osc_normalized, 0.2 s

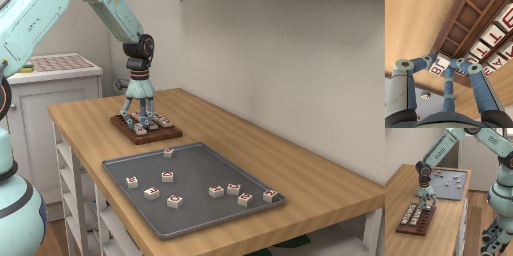R 463 298 931, -1 0 -100, 100 2 -1, 20, tips 0 -35 146, 9 5 147, -8 5 147. Base. Camera 1 -952 1377, 43 84 -33, 89 -46 -1

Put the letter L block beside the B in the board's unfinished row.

[0.002, 0.001, -0.024, 0.000, 0.000, 0.000, 0.93, 0.000, 0.000, 0.000, 0.000, 0.000, 0.000, 0.000, 0.000, 0.000, 0.000, 0.000, 0.000]
